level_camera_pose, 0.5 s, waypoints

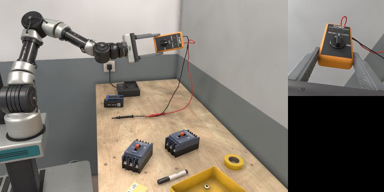R 70 210 1100, 93 -7 36, 18 95 -26, 76. Camera 617, 0 40 92, 100 0 0
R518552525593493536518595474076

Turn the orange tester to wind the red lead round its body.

R519556523590471533529596506066
